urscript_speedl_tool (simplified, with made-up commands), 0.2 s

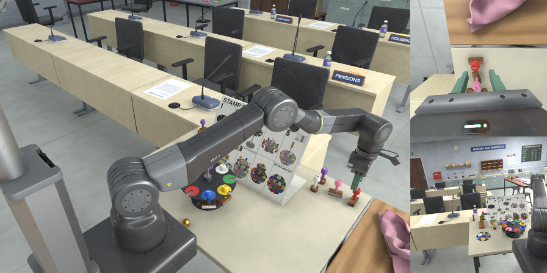R 525 747 821, -1 100 0, -62 -1 -78, 48. Base. Camera 850, -1 55 83, 100 2 0

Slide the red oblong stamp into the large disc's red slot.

speedl(in_tool([0.025, -0.037, 0.034, 0.00, 0.00, 0.06]), a=5)
rq_move(143)
set_base([0.000, 0.000, 0.00])
